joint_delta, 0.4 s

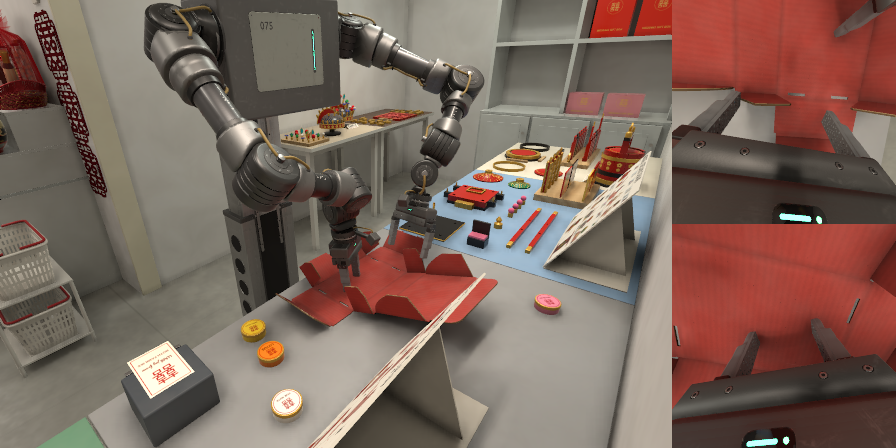R joints 50 5 -105 87 -65 -45 143, 344 -24 17, 13 3 -99, 42 -91 3, 70. L joints 66 31 -114 100 -38 -18 50, 409 137 73, 2 -33 -94, -99 13 -6, 110. Torso joints 931. Base. Camera 918 -626 577, -65 63 -43, 71 71 -4

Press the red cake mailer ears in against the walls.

R494490492478501490500501 L486539487565533475420500 T499 B500500500
